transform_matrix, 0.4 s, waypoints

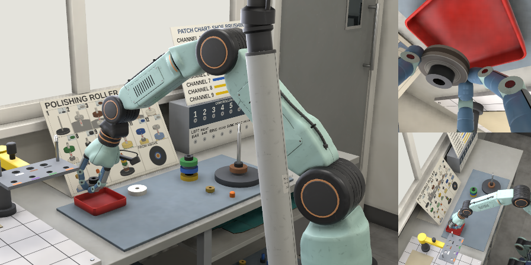R 595 218 873, 36 21 -91, -51 86 0, 37, tips 0 -58 151, 8 7 148, -9 7 148. Base. Camera -673 877 1457, 74 -61 -29, -64 -77 0
matrix: -0.782 -0.509 0.360 0.595 -0.463 0.861 0.211 0.218 -0.418 -0.001 -0.909 0.873; gripper: 0.037; thumb: 0.000 -0.058 0.151; index: 0.008 0.007 0.148; middle: -0.009 0.007 0.148
base: 0.000 0.000 0.000

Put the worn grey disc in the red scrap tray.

matrix: -0.817 -0.439 0.374 0.594 -0.399 0.899 0.182 0.219 -0.416 -0.001 -0.909 0.839; gripper: 0.022; thumb: 0.000 -0.046 0.151; index: 0.007 0.003 0.146; middle: -0.006 -0.002 0.145
